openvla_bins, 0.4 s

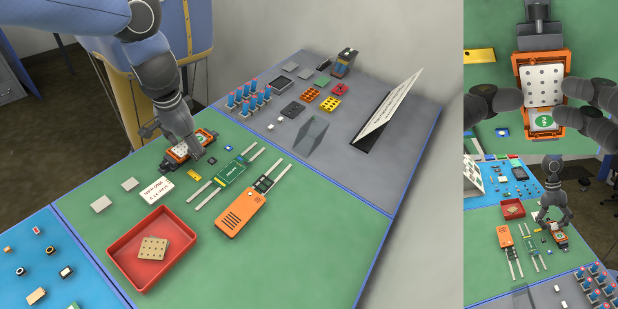R -122 -21 660, 5 50 87, -68 -62 40, 31, tips 0 -28 159, 15 28 161, -15 23 159. Camera 1325, 8 -66 -75

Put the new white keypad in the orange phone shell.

127 130 130 128 128 128 26 128 128 128 128 127 128 128 128 128
